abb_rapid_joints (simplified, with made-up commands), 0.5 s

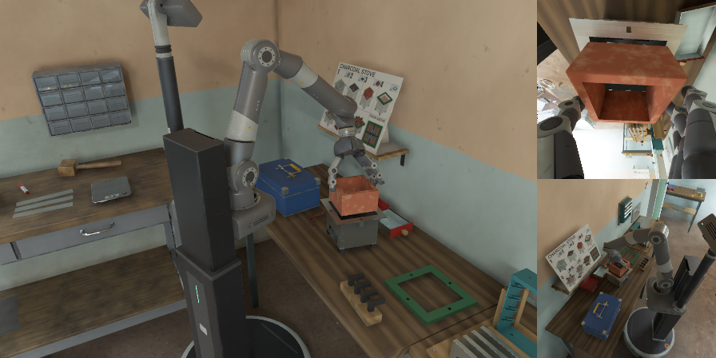R joints -4 14 -21 118 -44 69 11, 429 -220 252, -24 -39 -89, 85 -52 0, 133, tips 0 -81 177, 30 98 175, 0 75 179, -30 94 177. Torso joints 792. Base. Camera -662 -985 931, 59 67 -45, 73 -68 -5
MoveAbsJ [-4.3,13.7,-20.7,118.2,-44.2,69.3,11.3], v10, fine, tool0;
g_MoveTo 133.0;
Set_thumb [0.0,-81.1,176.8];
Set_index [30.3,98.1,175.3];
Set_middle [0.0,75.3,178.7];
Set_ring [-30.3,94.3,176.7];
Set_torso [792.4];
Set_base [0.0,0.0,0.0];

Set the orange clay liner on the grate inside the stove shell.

MoveAbsJ [-4.4,14.4,-20.5,118.9,-44.0,67.5,12.5], v30, fine, tool0;
g_MoveTo 118.5;
Set_thumb [0.0,-51.5,179.9];
Set_index [30.3,98.4,175.1];
Set_middle [0.0,29.5,178.6];
Set_ring [-30.3,94.3,176.8];
